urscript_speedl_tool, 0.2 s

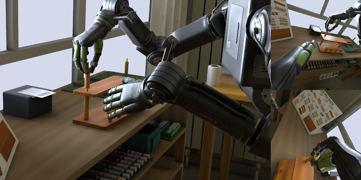R -128 290 1308, -3 100 -3, -73 -5 -68, 7, tips 16 35 124, 24 57 126, 6 57 125, -10 43 56, -22 42 51. L 50 312 1043, 36 57 74, 92 -7 -39, 30, tips 56 -104 74, 27 -144 97, 4 -154 102, -18 -145 97, -40 -123 85. Base. Camera 469, 2 26 97, 100 -6 0

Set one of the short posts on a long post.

speedl(in_tool([-0.005, -0.007, 0.000, 0.00, 0.00, 0.00]), a=5) # right
rq_move(255) # right
set_thumb([0.000, 0.000, 0.000]) # right
set_index([0.000, 0.000, 0.000]) # right
set_middle([0.000, 0.000, 0.000]) # right
set_ring([0.000, 0.000, 0.000]) # right
set_little([0.000, 0.000, 0.000]) # right
speedl(in_tool([0.000, 0.000, 0.000, 0.00, 0.00, 0.00]), a=5) # left
rq_move(176) # left
set_thumb([0.000, 0.000, 0.000]) # left
set_index([0.000, 0.000, 0.000]) # left
set_middle([0.000, 0.000, 0.000]) # left
set_ring([0.000, 0.000, 0.000]) # left
set_little([0.000, 0.000, 0.000]) # left
set_base([0.000, 0.000, 0.00])
